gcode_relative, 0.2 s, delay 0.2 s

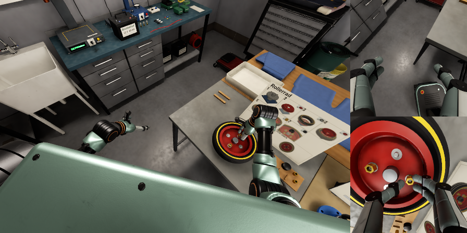R 493 -289 97, 0 0 -100, 97 -26 0, 16, tips 0 -17 146, 12 16 146, -12 16 146. L 402 300 151, 60 -11 -79, -18 -98 0, 107, tips 0 63 145, 12 -61 147, -12 -62 147. Base. Camera 119 16 797, 50 12 -86, 23 -97 0

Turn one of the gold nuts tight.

T1 G91 G1 X0.5 Y-1.3 Z0.0 A0.0 B0.1 C24.4 S16.6
T2 G91 G1 X0.0 Y0.0 Z0.0 A0.0 B0.0 C0.0 S106.9
